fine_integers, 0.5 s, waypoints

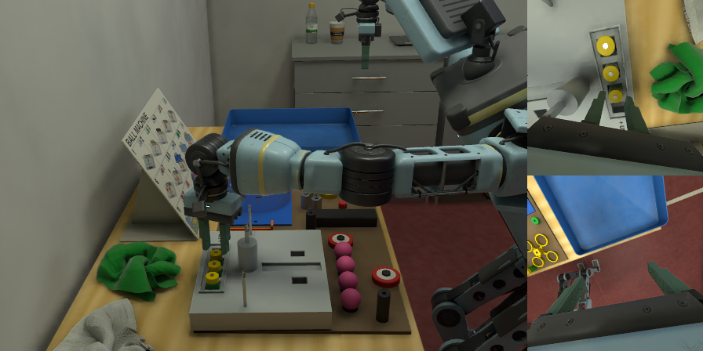R 380 -486 294, 0 0 -100, 0 -100 0, 110. L 685 324 94, 0 0 -100, 97 -26 0, 34. Base. Camera 408 1302 728, 15 -89 -42, -99 -16 -3
37980,-48636,29433,-31413,2,-4,11000,68453,32401,9418,-24872,-19161,11,3363,0,0,0

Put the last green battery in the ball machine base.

37995,-48624,29416,-31413,3,-6,11000,66065,26601,13706,-25271,-18669,-38,3863,-1,0,1
